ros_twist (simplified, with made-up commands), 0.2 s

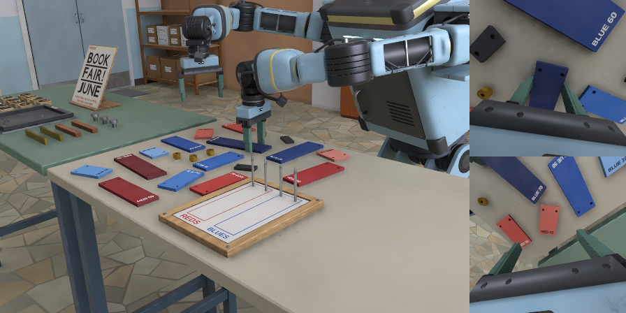R 539 -303 129, -1 -1 -100, 99 -16 -1, 110. L 475 -81 13, -1 0 -100, 88 47 -1, 56. Base. Camera 1081 1047 434, -41 -85 -33, -89 45 -5

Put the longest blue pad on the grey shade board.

right_twist: {linear: {x: 0.000, y: 0.000, z: 0.000}, angular: {x: 0.00, y: 0.00, z: 0.00}}
right_gripper: {position: 0.110}
left_twist: {linear: {x: 0.000, y: 0.000, z: 0.000}, angular: {x: 0.00, y: 0.00, z: 0.00}}
left_gripper: {position: 0.040}
cmd_vel: {linear: {x: 0.000, y: 0.000}, angular: {z: 0.00}}
